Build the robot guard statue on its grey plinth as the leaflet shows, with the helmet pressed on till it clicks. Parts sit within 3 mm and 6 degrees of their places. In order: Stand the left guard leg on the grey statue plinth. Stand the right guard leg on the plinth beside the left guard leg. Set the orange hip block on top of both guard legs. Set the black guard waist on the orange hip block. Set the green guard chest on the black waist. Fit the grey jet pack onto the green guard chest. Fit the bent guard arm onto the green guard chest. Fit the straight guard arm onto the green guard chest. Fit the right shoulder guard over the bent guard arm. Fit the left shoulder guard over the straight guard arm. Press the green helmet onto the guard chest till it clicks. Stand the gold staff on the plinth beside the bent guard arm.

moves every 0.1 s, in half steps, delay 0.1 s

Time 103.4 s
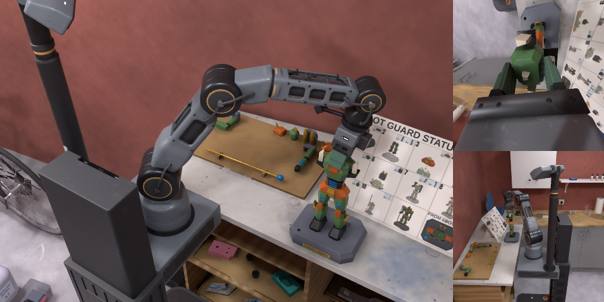C540 R562705484476597496553517583052e490653489

R500508500
R500506500
R500498500
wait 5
R500498500500500500510
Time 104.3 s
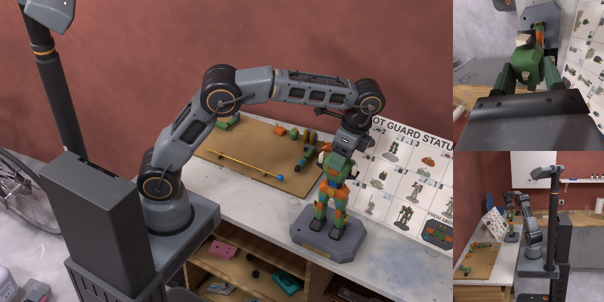C540 R562706484476597496553517583052e490653489

R500500500
hold
hold
hold
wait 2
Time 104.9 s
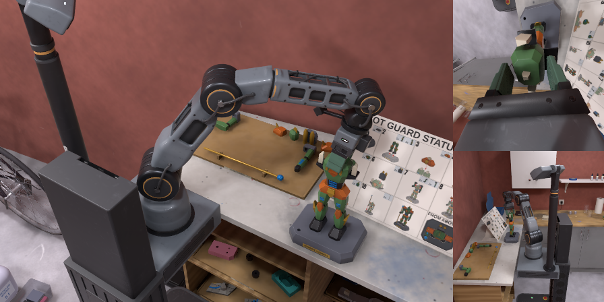C540 R562706484476597496553517583062e490653489

hold
R502490500
R502478500
R504466501
R505458503
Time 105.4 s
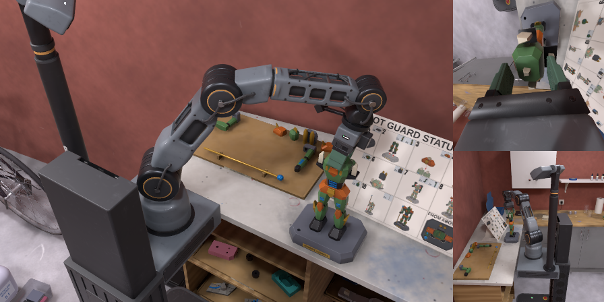C540 R562702484476597496553517583062e490653489

R505464513500494500500
R503476527500486498500
R500490549502476498500
R498502569504466499489
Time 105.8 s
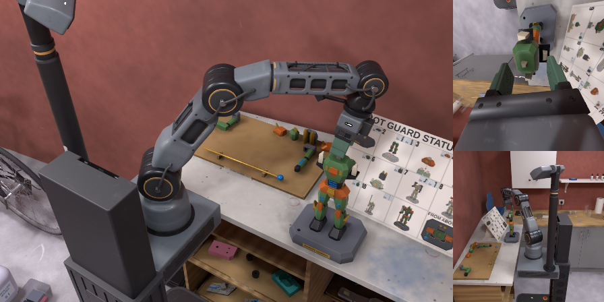C540 R563696490477597494544516588062e490653491

R498518579506462499500
R497528583506462499500
R496540587506460499500
R496548589504458499500
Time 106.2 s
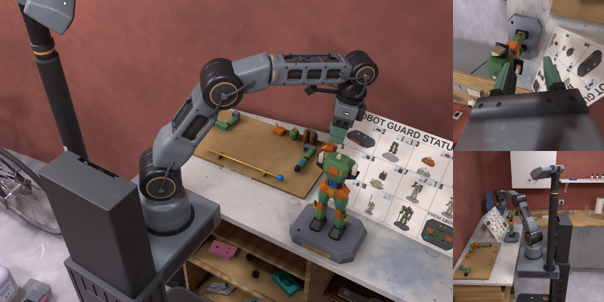C540 R562702508480598492517512598051e489653498

R496554589504458501500
R496554589506458501500
R496556587506460499500
R496556587506462499500
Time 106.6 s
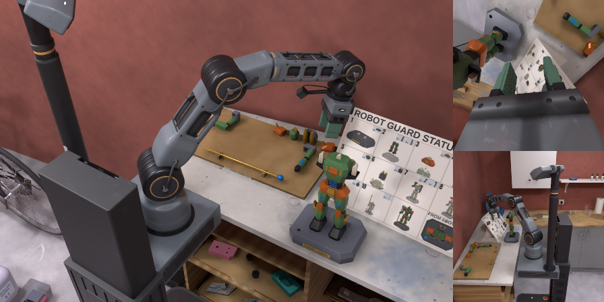C540 R562714527483598489485508599051e491656506

R496556589506462499500
R498556587504462499500
R498558587504464501500
R496558587506466501500
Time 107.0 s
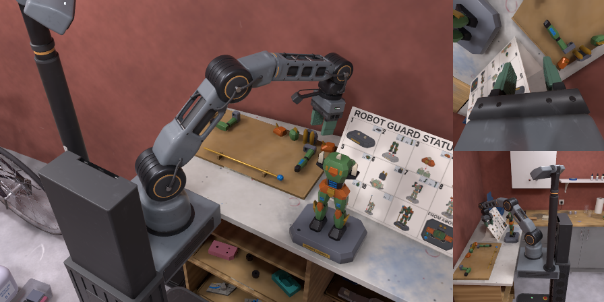C540 R561727547486598488457505590051e495662515

R496558587506466499500
R496556587504466499500
R496556587504468501500
R496558587504470501500
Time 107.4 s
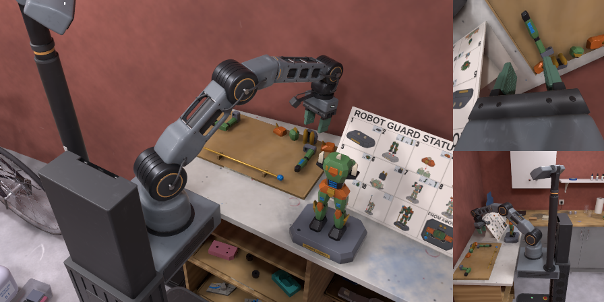C540 R561739566489599488436502577051e498672526

R497560583504472501500
R497558575504476501500
R498552559502482498500
R498544540502488498500
